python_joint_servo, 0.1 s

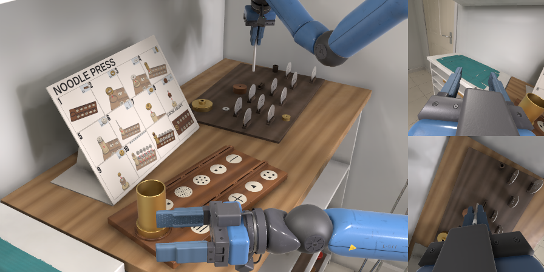R joints 45 36 84 -8 -105 24, 479 -662 179, 9 -29 -95, -95 -30 0, 10. L joints 15 -18 117 -4 -10 4, 533 336 191, 96 26 0, 26 -96 0, 63. Torso joints 727. Base. Camera 384 842 670, 15 -85 -50, -98 -18 1
right.servo_j([0.788, 0.634, 1.474, -0.147, -1.826, 0.416])
right.gripper.move(0.010)
left.servo_j([0.255, -0.307, 2.047, -0.067, -0.166, 0.065])
left.gripper.move(0.063)
torso.move(0.727)
base.move(0.000, 0.000, 0.000)

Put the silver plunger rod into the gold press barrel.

right.servo_j([0.680, 0.591, 1.571, -0.169, -1.891, 0.481])
right.gripper.move(0.000)
left.servo_j([0.256, -0.307, 2.046, -0.062, -0.166, 0.061])
